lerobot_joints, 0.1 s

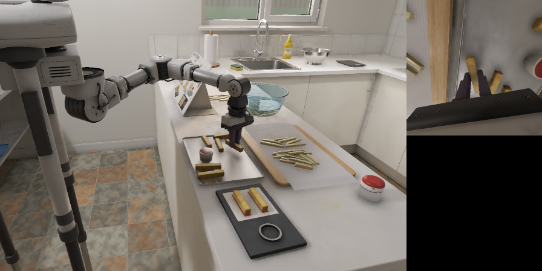R joints -36 100 91 101 81 87 13, 736 -129 31, 1 0 -100, -97 -22 -1, 17. Torso joints 630. Base. Camera 218 -952 542, 38 81 -45, 91 -41 3
{"j1.pos": -35.9, "j2.pos": 99.5, "j3.pos": 91.4, "j4.pos": 100.8, "j5.pos": 81.2, "j6.pos": 86.9, "j7.pos": 12.6, "grip.pos": 15, "t1.pos": 629.9, "forward.pos": 0.0, "left.pos": 0.0, "turn_left.pos": 0.0}

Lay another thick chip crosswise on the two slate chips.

{"j1.pos": -31.6, "j2.pos": 101.3, "j3.pos": 90.4, "j4.pos": 98.3, "j5.pos": 79.2, "j6.pos": 88.0, "j7.pos": 5.2, "grip.pos": 13, "t1.pos": 629.9, "forward.pos": 0.0, "left.pos": 0.0, "turn_left.pos": 0.0}
